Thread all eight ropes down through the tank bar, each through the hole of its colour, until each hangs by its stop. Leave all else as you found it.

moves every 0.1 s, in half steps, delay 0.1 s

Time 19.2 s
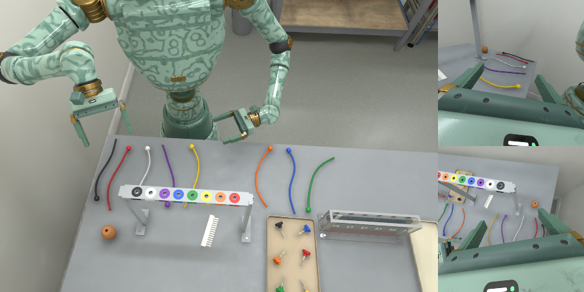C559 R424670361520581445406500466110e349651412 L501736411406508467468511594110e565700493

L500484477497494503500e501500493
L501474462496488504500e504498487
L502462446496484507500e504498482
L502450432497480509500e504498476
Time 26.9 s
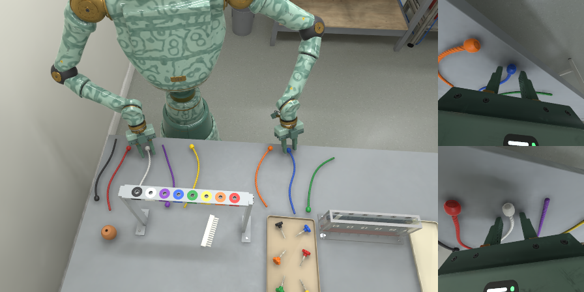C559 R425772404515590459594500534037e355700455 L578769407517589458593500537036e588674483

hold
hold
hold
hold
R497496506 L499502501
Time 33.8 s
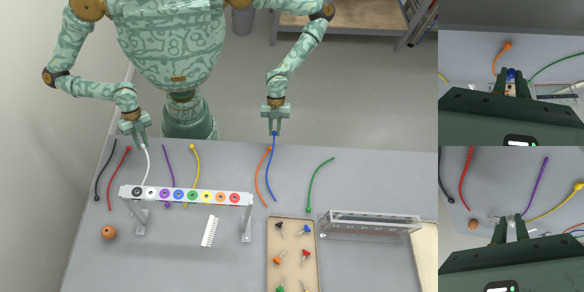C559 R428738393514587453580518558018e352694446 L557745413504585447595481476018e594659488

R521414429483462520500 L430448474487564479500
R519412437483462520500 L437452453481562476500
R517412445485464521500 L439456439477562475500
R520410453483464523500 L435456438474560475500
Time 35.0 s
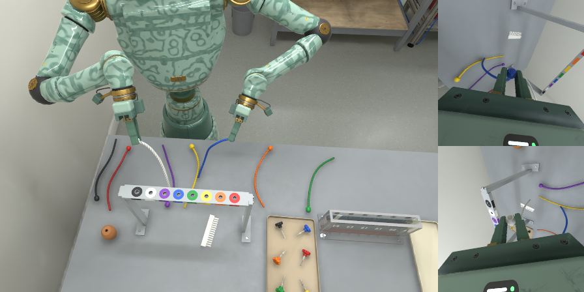C559 R439678365514575435488566574018e367667405 L509716387460559430478420445018e588668467

R500412492485468530500 L426456479454544473500
R497412494485468530500 L427458474454544473500
R496412499485468530500 L429458465456544471500
R494412503485468530500 L428456456456546471500
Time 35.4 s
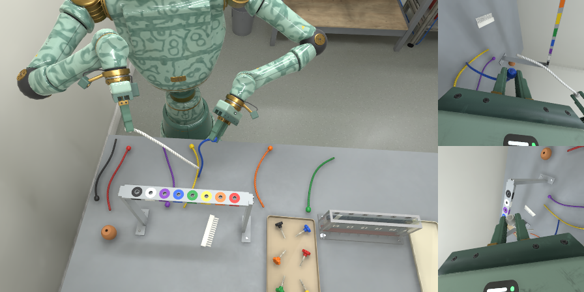C559 R439661363513571431459568561018e368656401 L495708382449547428451415480018e585670460

R493412507485468530500e501446490 L427456455456544471500
R492412514484468531500 L426454453451536470500
R493412516484470531500 L424452452446528470500
R499414496484472534500e503430497 L424452449444526468500
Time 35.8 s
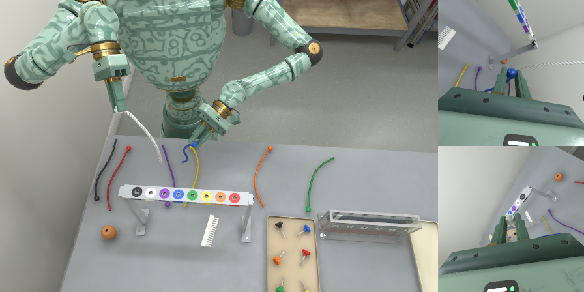C559 R438642365515566426431561540018e368643399 L479698371437535430433431526018e577668445

R505414472484474534500e521448493 L423450448444524468500
R512420453485474533500e527468490 L421450446446524470500
R513426440485474533500e534480488 L421452446446524470500
R513428435485476530500 L427456455449522473500
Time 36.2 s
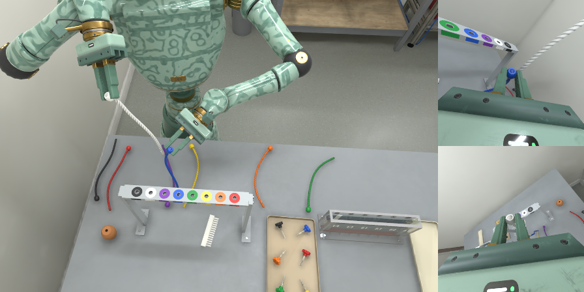C559 R439624358514561422412543518018e371631397 L461687359431522431428467562018e565666430

R513432432485480527500 L437460462457520478500
R514438425485482527500 L457472472471514484500
R514442422486482526500 L476484485483508489500
R514450428488484524500 L490492493
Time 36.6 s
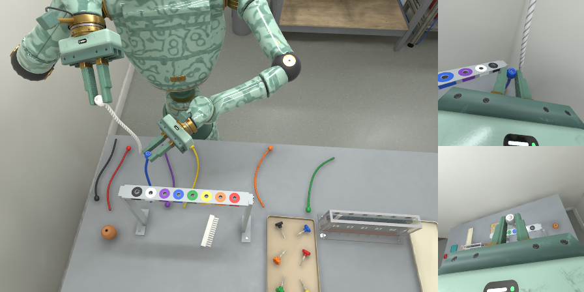C559 R442609343514557419403524500018e383629394 L449680352425515436435498576018e554661421

R512456436488486521500 L499496499497500500500
R509462445489488520500
R508466455490490516500
R508474463492492511500 L500498500
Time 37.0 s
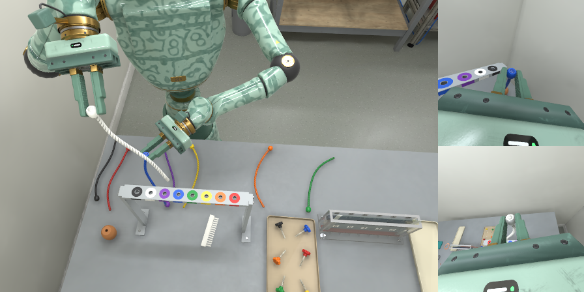C559 R445600329514554417401507488018e393626393 L449680351425514436435500576018e553660420

R505480472493494510500
R502486480494496506500
R500492489497498503500
R501496496
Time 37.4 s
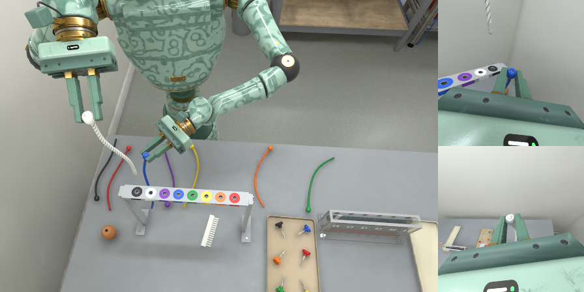C559 R446596323514552416401500484018e396622394 L449680351425514436435500576018e553660420

hold
hold
R499500501
hold
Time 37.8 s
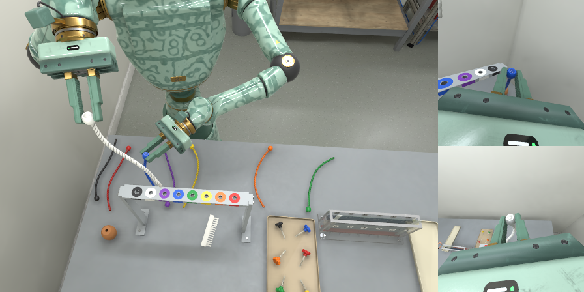C559 R446596323514552416401500484018e397621394 L449680351425514436435500576018e553660420

hold
hold
R500498503
hold
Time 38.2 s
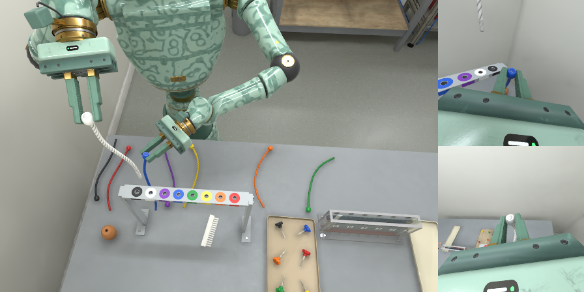C559 R446596323514552416401500484018e397622394 L449680351425514436435500576018e553660420

R499498501500498500500
R499498501
hold
hold
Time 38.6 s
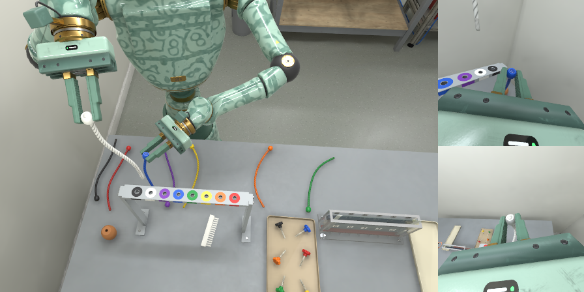C559 R445596323515552416401500483018e397622394 L449680351425514436435500576018e553660420

hold
hold
hold
hold
